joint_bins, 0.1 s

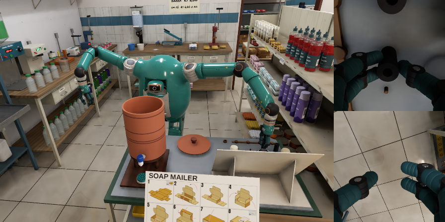R joints 76 116 -77 119 104 -73 -69, 307 -474 980, 0 0 -100, 2 100 0, 28, tips 0 -23 145, 12 22 146, -12 22 147. L joints 78 103 -123 63 -41 54 -31, 253 743 856, 1 -1 -100, 97 25 0, 17, tips 0 18 145, 12 -16 147, -12 -17 147. Torso joints 479. Base. Camera 1433 622 1666, -81 -34 -47, -36 93 -4

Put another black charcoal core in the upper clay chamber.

128 128 128 128 128 128 128 57 128 128 128 128 128 128 128 128 128 128 128 128 128 128 128 128 4 128 128 128 128 128 128 128 128 128 128 128 128 128
